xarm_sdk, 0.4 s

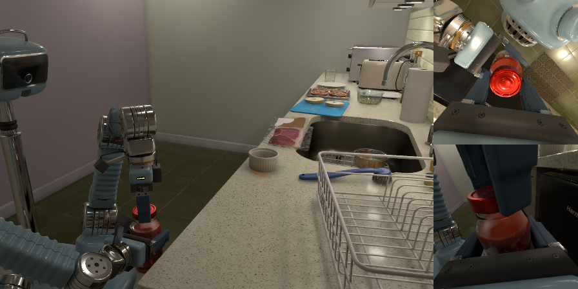R 371 -14 817, 9 98 -17, 100 -9 0, 79. L 370 -30 891, 1 0 -100, -44 90 0, 59. Camera 728 -675 1315, -25 91 -33, 96 27 1
right.set_servo_cartesian([370.6, -13.9, 816.7, 178.7, -80.2, 86.1])
right.set_gripper_position(716)
left.set_servo_cartesian([369.9, -29.7, 890.6, -179.9, 0.3, -153.7])
left.set_gripper_position(535)

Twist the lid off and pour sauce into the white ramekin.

right.set_servo_cartesian([371.3, -13.5, 817.5, 180.9, -79.9, 83.9])
right.set_gripper_position(627)
left.set_servo_cartesian([368.6, -30.6, 893.2, -179.7, 0.3, -103.3])
left.set_gripper_position(447)
